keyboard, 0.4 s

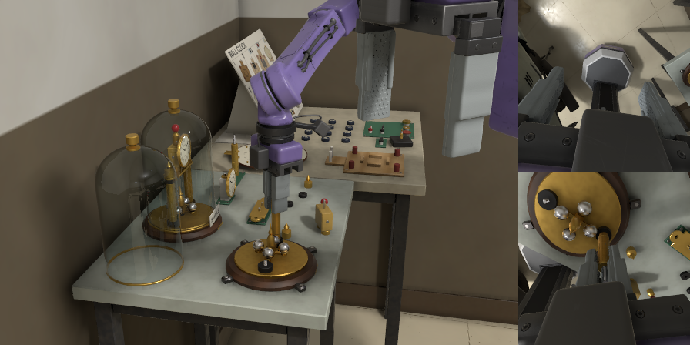R 23 446 962, -1 100 0, -53 0 85, 14. L 121 136 446, 0 100 0, -44 0 90, 94. Base. Camera 551, -1 37 93, 100 2 0

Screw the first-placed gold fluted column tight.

R> e47 x14
